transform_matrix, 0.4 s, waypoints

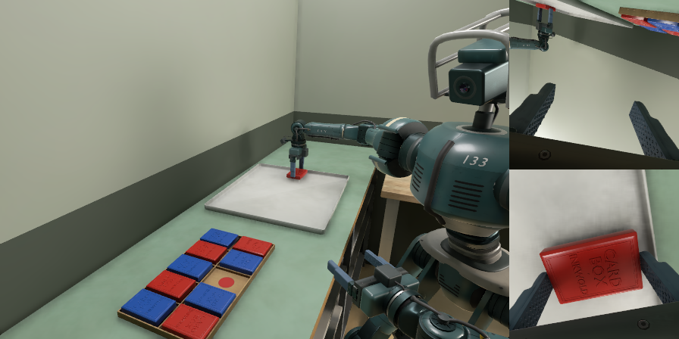R 94 -740 35, -1 0 -100, -77 -64 1, 98. L 413 42 139, -1 -100 -1, 100 -1 0, 85. Base. Camera 817 484 549, -36 -87 -34, -92 38 0
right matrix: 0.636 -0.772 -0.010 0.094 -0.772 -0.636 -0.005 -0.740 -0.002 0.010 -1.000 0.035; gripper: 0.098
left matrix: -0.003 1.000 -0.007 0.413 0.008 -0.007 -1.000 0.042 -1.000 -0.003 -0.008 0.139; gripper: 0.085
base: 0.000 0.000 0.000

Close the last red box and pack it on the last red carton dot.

right matrix: 0.749 -0.663 -0.007 0.134 -0.663 -0.749 -0.009 -0.695 0.001 0.011 -1.000 0.088; gripper: 0.087
left matrix: -0.002 1.000 -0.007 0.413 0.006 -0.007 -1.000 0.044 -1.000 -0.002 -0.006 0.139
